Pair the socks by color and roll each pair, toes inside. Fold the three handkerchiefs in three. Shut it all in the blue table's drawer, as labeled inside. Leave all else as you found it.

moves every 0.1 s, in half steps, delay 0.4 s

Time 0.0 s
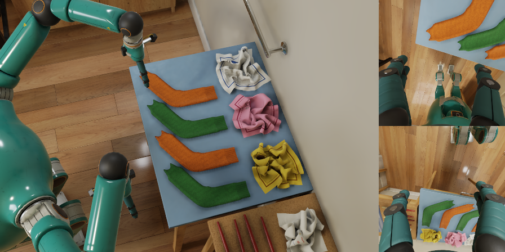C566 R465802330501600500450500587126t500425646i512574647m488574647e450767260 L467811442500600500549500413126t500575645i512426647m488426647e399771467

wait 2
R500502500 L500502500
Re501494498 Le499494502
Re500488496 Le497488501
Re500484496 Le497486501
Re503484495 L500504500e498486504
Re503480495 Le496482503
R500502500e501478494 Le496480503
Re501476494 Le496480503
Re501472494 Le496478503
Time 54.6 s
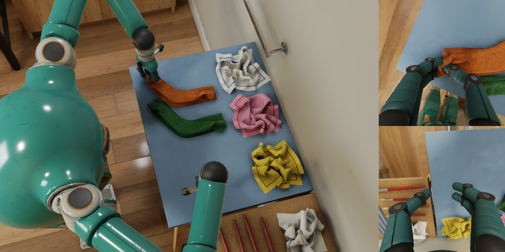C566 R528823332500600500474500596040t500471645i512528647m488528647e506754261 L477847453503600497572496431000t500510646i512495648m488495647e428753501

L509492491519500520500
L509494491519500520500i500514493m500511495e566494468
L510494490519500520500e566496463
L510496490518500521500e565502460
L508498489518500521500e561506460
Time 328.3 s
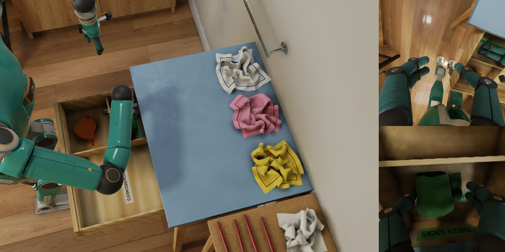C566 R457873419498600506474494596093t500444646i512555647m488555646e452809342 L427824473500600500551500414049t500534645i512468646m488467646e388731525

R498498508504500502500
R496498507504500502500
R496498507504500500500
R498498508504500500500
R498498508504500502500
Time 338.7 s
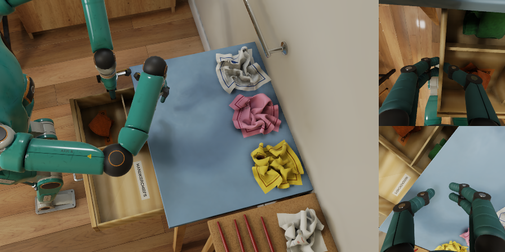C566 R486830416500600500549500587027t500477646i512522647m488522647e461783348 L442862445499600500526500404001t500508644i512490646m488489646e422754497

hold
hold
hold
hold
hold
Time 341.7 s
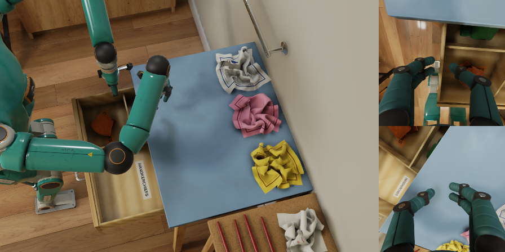C566 R489831418500600500555499584027t500477646i512522647m488522647e461783350 L443850446500600500531500405027t500523645i512478647m488478646e419745499

R520500513501512498500 L546466525500468500500
R520502513501510498500 L547474523500468500500
R518502512503510499500 L547484523500468500500
R519502511503512499500 L548492524500468500500
R519502511501512498500 L548494524499470497500
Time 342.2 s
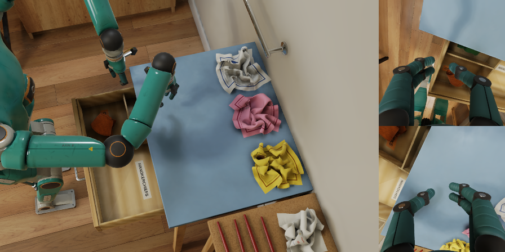C566 R494831421501600501562499578027t500477646i512522647m488522647e461782354 L451839450500600500554500416027t500523645i512478647m488478646e416740501

R520502513501510498500 L552494522499470497500
R520500513501510498500 L555496521499468497500
R518502512501510498500 L558496523499468497500
R519502511501512498500 L563496523499468497500
R518502512500512500500 L564498521499468497500
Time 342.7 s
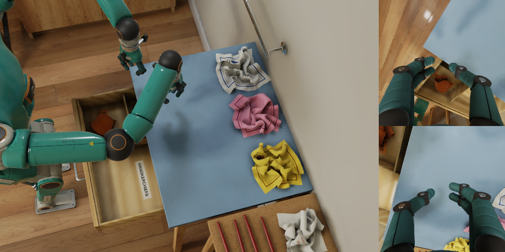C566 R500832425502600502571497571027t500477646i512522647m488522647e461781361 L465834456501600499579499438027t500523645i512478647m488478646e417742501

R520502513500510500500 L568498521499468497500
R520502513501510498500 L570498522501470498500
R518502512501512498500 L572500523501470498500
R517502511501510498500 L566500520499472497500
R516500509501508498500 L558500518499476497500
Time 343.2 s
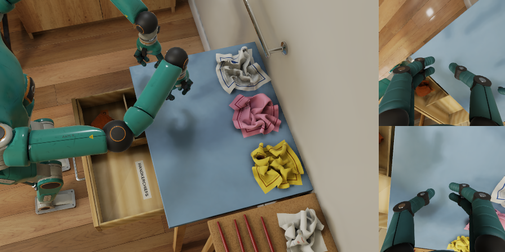C566 R505832428503600502577496564027t500477646i512522647m488522647e460780366 L480833462503600499592497462027t500523645i512478647m488478646e420746498

R510500508501506498500 L545500513501482498500
R507500504 L531500510501488498500
R504500502500502500500 L515500506501494498500
hold
hold
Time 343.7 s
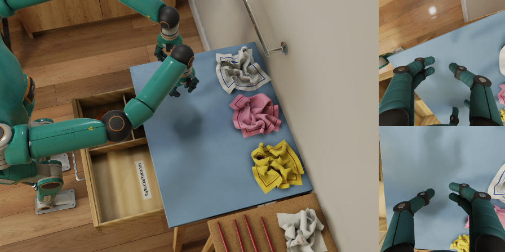C566 R509833431504600503582495556027t500477646i512522647m488522647e459779373 L499833467504600499599496488027t500523645i512478647m488478646e426757487

hold
B501500500
B509500500
B522500500
L506504501 B537501500
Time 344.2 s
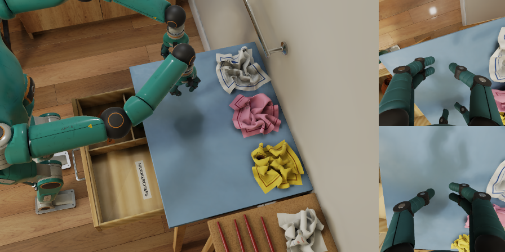C566 R510833431505600503583495555027t500477646i512522647m488522647e458779374 L503833468505600500600495493027t500523645i512478647m488478646e428761483

B549502500
B557502500
B558502500
B553502500
B544502500
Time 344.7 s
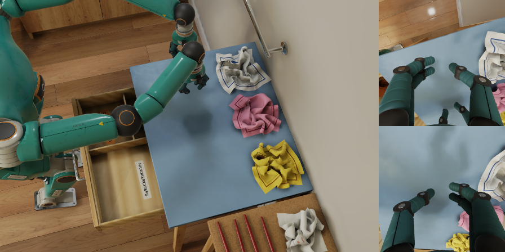C566 R524832435505600503583494555027t500477646i512522647m488522647e472779378 L516832472506600500600495493027t500523645i512478647m488478646e442761487

B531501500
B516501500
hold
hold
hold
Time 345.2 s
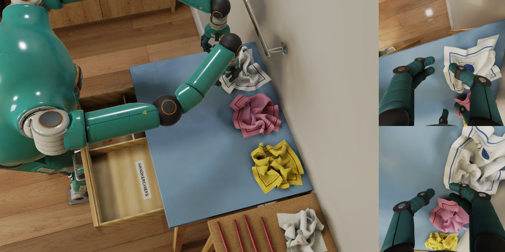C566 R550833444504600503584495555027t500477646i512522647m488522647e497779386 L542833481505600500600495493027t500523645i512478647m488478646e467761495

hold
hold
hold
hold
R500506500 L502504501
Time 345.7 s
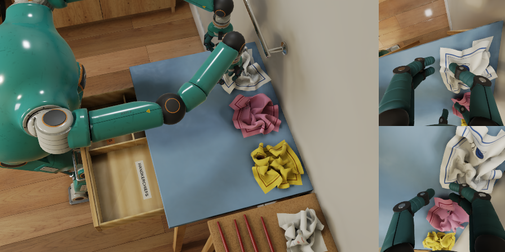C566 R550832444505600503583495555027t500477646i512522647m488522647e498779387 L542833480505600500600495493027t500523645i512478647m488478646e468761495

R502514501499498502500 L506512501
R504522502 L509522500
R505526503499498502500 L511526504
R506532501498496504500 L511530504499500497500
R505534503 L510532503
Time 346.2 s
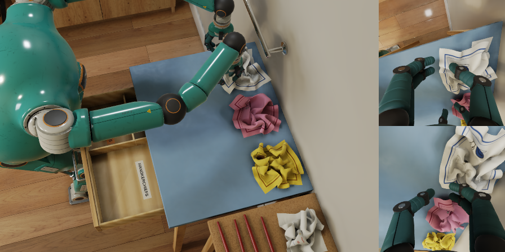C566 R550834444504600502583495555027t500477646i512522647m488522647e498779387 L543834481505600500600495493027t500523645i512478647m488478646e468762495

R506534506499498502500 L509532500
R507534504497498501500 L505534498500498500500
R509528505499498502500 L504530500
R506524506499500502500 L504526502
R503518504e467488560 L500518500501500503500
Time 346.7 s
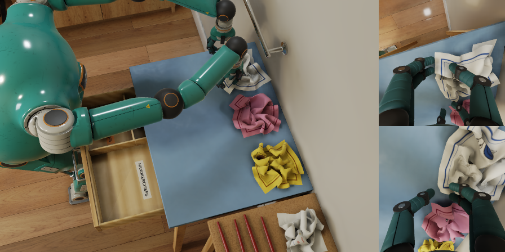C566 R551842444502600502582498557027t500477646i512522647m488522647e496781392 L546841481506600499600494493027t500523645i512478647m488478646e469768491

R500512500e468488553 L498512499
Re480492532 L499508497e500518479
Le500512488
Li500498500
Li500498501
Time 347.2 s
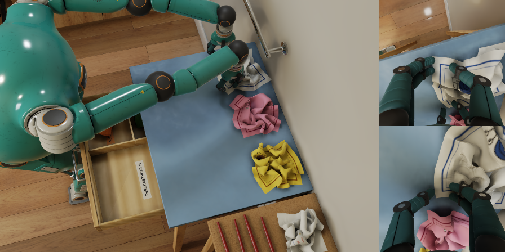C566 R552849445500600500582500558027t500477646i512522647m488522647e488779409 L547847481505600500600495494026t500523645i512479646m488478646e470779483

Li500497501
Lm500499501
Rt500506500i500495500m500495500 L500506500t500496500i500503501m500504501
R500502500 L497506501499500502500e500506496
R498502499t500506500i500495500m500495500 L496506500t500496500m500504500e500512491
Rt500506500i500495500m500494500 L496506500501500503500t500496500i500504500m500505500e500506496
R498500499t500506500i500495500m500494500 L494506499501500503500t500496500i500504500m500505500
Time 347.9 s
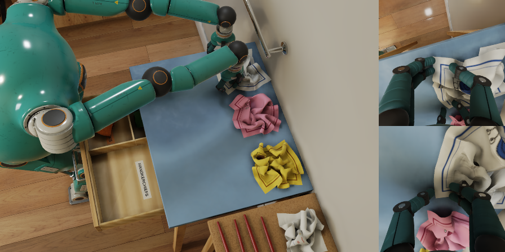C566 R552849445500600500582500558027t500477646i512522647m488522647e487779409 L547847481505600500600495494026t500523645i512479646m488479646e470779482

R498502499499500502500t500506500i500495500m500494500 L494506499500500504500t500496500
Rt500506500i500495500m500494500 L496506500t500496500i500503501m500504500
Rt500506500i500495500m500494500 L496506500501500503500t500496500i500503501m500504500
Rt500506500i500495500m500494500 L494506499t500496501i500503501
R500500500t500506500i500494500m500494500 L496506500499500502500t500496501i500503501m500504501e500504500
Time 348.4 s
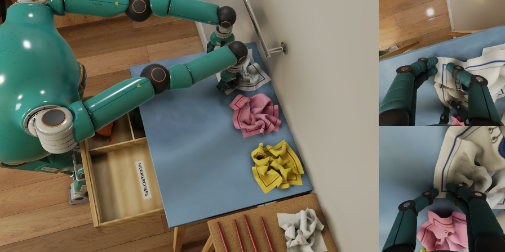C566 R552849445500600500582500558009t500487646i512514647m488513647e486779411 L545848481502600500600498494012t500516645i512486646m488486646e470780481

Rt500505500i500494500m500494500 Lt500496500i500504500m500504500
Ri500494499m500494499 Lt500494500i500505500m500505500
Rt500503499i500496499m500497499 Lt500494500i500505500m500505500
Rt500499498i500499499m500500498 Li500504500m500505500
Lt500493499i500506500m500506500
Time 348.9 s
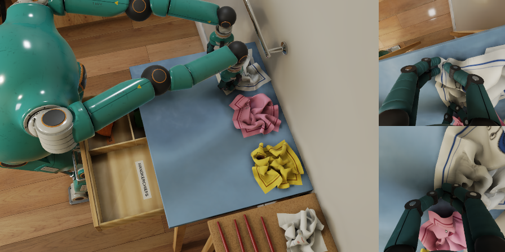C566 R551849445499600500582501558000t500495646i512507647m488506647e486779411 L544847481501600500600499494004t500511646i512490646m488490646e470780480

Rt500500499 Lt500497498i500504499m500504499
Rt500503499i500498499m500498499 Lt500492497i500505498m500505498
Rt500505498i500496499m500496499 Lt500489495i500507496m500508496
Rt500503498i500497499m500497499 Lt500486494i500509496m500509495
Rt500502499i500498499
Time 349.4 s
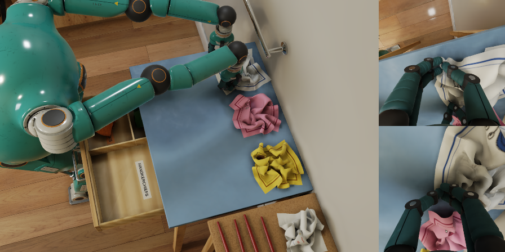C566 R551849445499600500582501558000t500494646i512505647m488505647e486779411 L545847481501600500600499494000t500508647i512494648m488495648e470780480

R499500502
Lm500510496
hold
hold
hold
R502500501 L497502501500500500500e500482530
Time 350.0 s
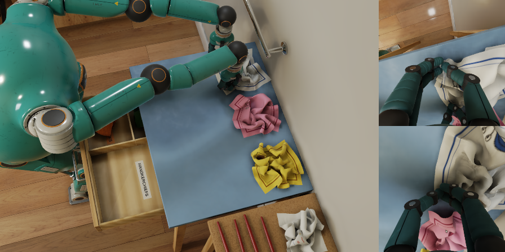C566 R551849445499600500582501558000t500495645i512504646m488504646e486779412 L545847481501600500600499494000t500508646i512495647m488495647e470780480

L496498500e499466552
L497498501501500498500e498474540
L498498499
R501498498
L500500500
hold
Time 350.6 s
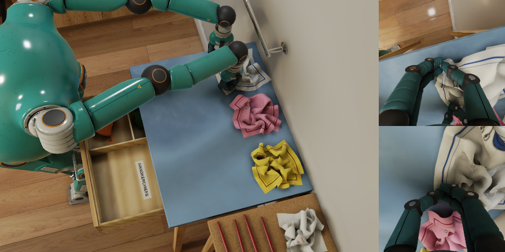C566 R551849445499600500581501558000t500495645i512504646m488504646e486779411 L544847481502600500600498494000t500507647i512495647m488495648e470776487

hold
L499500502
hold
hold
hold
hold
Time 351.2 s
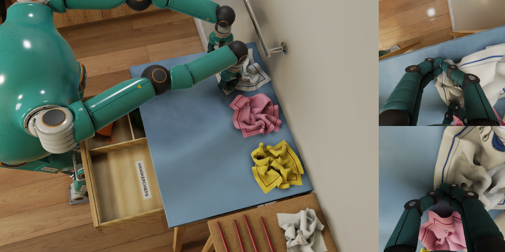C566 R552849445499600500582501558000t500495645i512504646m488504646e486779411 L544847481502600500600498494000t500507647i512495647m488495648e470775488

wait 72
R502498501
R503496504
R504494505501500498500
R504492505503500499500e515504476
R503490504503500499500e523508462
R500492500503500499500e526510453
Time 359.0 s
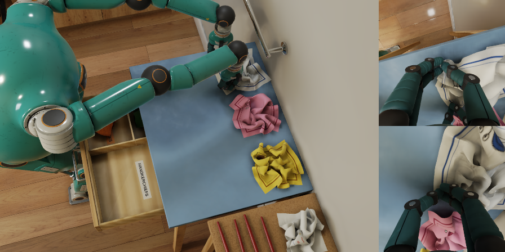C566 R552849445499600500582501558000t500495645i512504646m488504646e487779410 L544847482502600500600498494000t500507647i512495647m488495648e470775488

R498488499504500497500e525510450
R496488495e521510450
R492488493501500498500e517510452
R489490492501500498500e518508455
R491490491501500498500 L500498500
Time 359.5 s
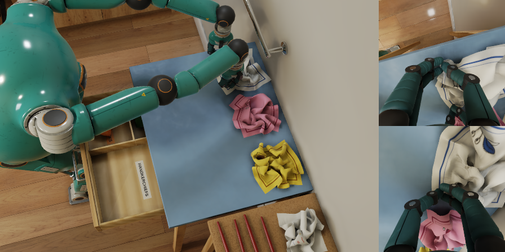C566 R553846446501600502582498558000t500495645i512504646m488504646e493781399 L544847482502600500600498494000t500507647i512495647m488495648e470775488

R491494491501500498500
R494496494
R496498498
hold
R500500500
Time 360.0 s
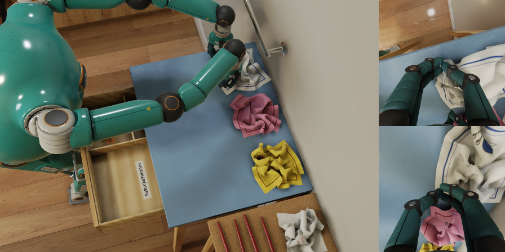C566 R551843444504600503582495558000t500495645i512504646m488504646e497783389 L544847481502600500600498494000t500507647i512495647m488495648e470775489

hold
hold
hold
hold
hold
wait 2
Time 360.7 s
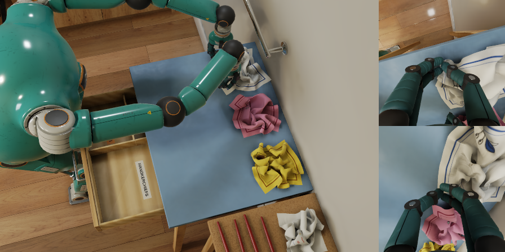C566 R550843444504600503582495558000t500495645i512504646m488504646e497783387 L544847481502600500600498494000t500507647i512495647m488495648e470775489

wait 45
R502502501
R504504502t500500499i500501500m500501500
R504506502t500492500i500508500m500508500
R504508500t500485500i500515500m500515500
R504510500t500485500i500515500m500515500
R506510501t500490500
R505510503
R505508503
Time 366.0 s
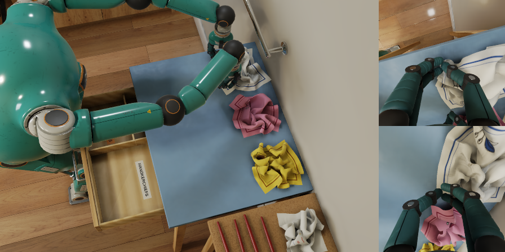C566 R551844444504600503582495558006t500488645i512511646m488510646e497783388 L544847481502600500600498494000t500507647i512495647m488495648e470775489

R504510502
R502512501
R502514501
R502512501
R500510500
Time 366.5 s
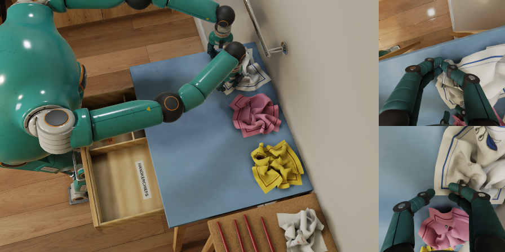C566 R552846444504600503581495558026t500478645i512521646m488521646e496784391 L544847481502600500600498494000t500507647i512495647m488495648e470775489

R500508500
hold
hold
R499504502
R499506502497500501500
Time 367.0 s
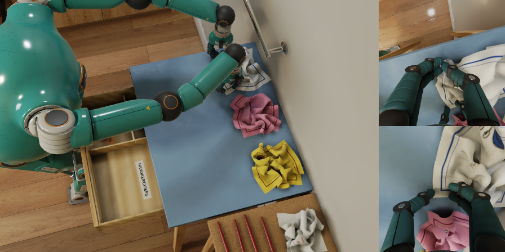C566 R552849444504600503582495558026t500478645i512521646m488521646e495785392 L544847481502600500600498494000t500507647i512495647m488495648e470775489

hold
hold
hold
R498504499t500503501i500496500m500496500
R496504498499500502500t500504500
R496504495t500504500i500496500m500496500
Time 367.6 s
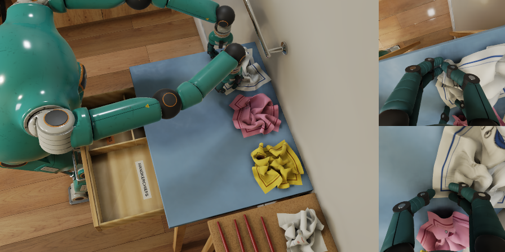C566 R552850444503600502581496558025t500478645i512521646m488521646e495785394 L544847481502600500600498494000t500507647i512495647m488495648e470775489

R496504495499500502500t500504500i500495500m500496500
R496504495t500504500m500496500
R496504495499500502500t500504500i500495500m500496500
R496504495t500504500i500495500m500496500
R496504495499500502500i500495500m500496500
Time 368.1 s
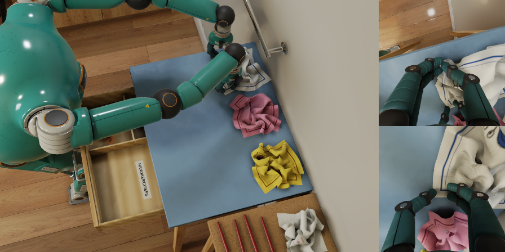C566 R551850444502600501581497558017t500483645i512517646m488517646e495785393 L544847481502600500600498494000t500507647i512495647m488495648e470775489

R496504495498502504500t500503500i500495500m500496500
R496504495t500504500i500495500m500496500
R496504498499500502500i500495500m500496500
Rt500504500i500495500m500496500
Rt500504500i500495500m500496500
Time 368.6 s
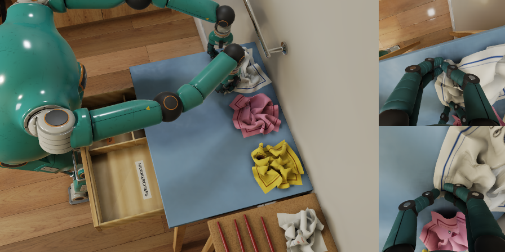C566 R550850443501600501581498558006t500488645i512511646m488512646e495786392 L544847481502600500600498494000t500507647i512495647m488495648e470775489

Ri500495500m500496500
Rt500504500m500496500
Rt500505500m500496500
Rm500495500
Rt500503499i500497499m500497499
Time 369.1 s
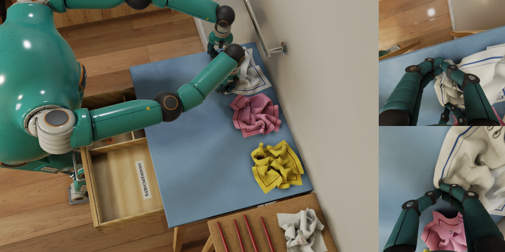C566 R550850443500600500582500558000t500493645i512503647m488506646e495785392 L544847481502600500600498494000t500507647i512495647m488495648e470775489

Rt500507497i500494498m500494498
R496502498500500500500t500510495i500491496m500492496 L500496500
R495494497501502498500t500511495m500491496 L497490501499498497500
R494484494504504497500 L493482501
R490476492505504496500 L489478499500498496500
R490474492505502496500 L492480498500498496500
R494476494503502495500 L491482500500498496500
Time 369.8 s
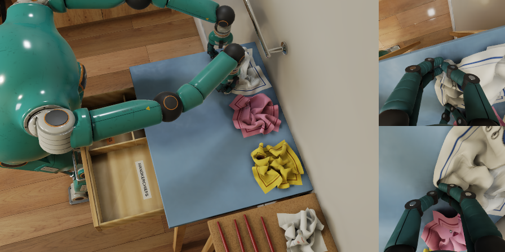C566 R549849443501600500582499558000t500496645i512500647m488502646e496786390 L544846481502600500600498494000t500507647i512495647m488495648e469773491

R495484497502502496500 L493486501499498497500
R495490497 L495490502
R496496498t500498501i500504500m500502501 L498496499498500499500
R500498500
Rt500498500
